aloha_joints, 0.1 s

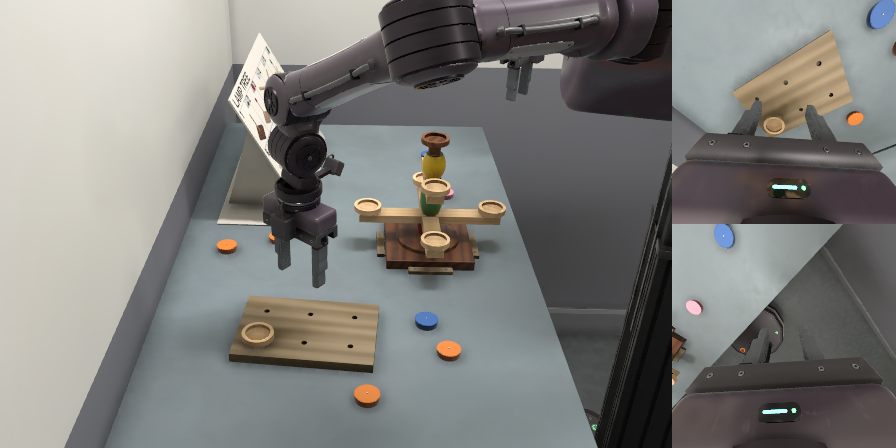R joints 80 118 -101 133 -72 -10 -52, 215 -429 172, 0 0 -100, -42 -91 0, 43. L joints 97 49 -125 93 -60 4 19, 481 289 111, -1 -1 -100, -91 42 0, 63. Torso joints 825. Base. Camera 166 1192 764, 24 -83 -51, -96 -28 1
[1.688, 0.850, -2.183, 1.624, -1.039, 0.062, 0.327, 0.57, 1.398, 2.055, -1.754, 2.325, -1.265, -0.166, -0.900, 0.39, 0.825, 0.000, 0.000, 0.000]

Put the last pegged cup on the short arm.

[1.623, 0.826, -2.191, 1.431, -0.991, 0.112, 0.191, 0.57, 1.398, 2.055, -1.756, 2.324, -1.263, -0.168, -0.901, 0.39, 0.825, 0.000, 0.000, 0.000]
